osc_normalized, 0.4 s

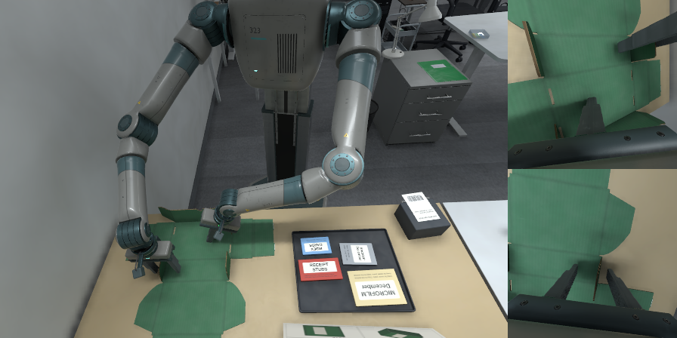R 717 -258 32, 0 0 -100, 27 -96 0, 70. L 569 -161 15, 12 -44 -89, 23 -86 45, 0. Base. Camera 924 197 883, -62 -25 -74, -28 96 -9

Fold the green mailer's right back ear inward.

[0.024, -0.049, 0.022, 0.000, 0.000, 0.000, -0.09, 0.000, 0.000, 0.000, 0.000, 0.000, 0.000, 0.99, 0.000, 0.000, 0.000]
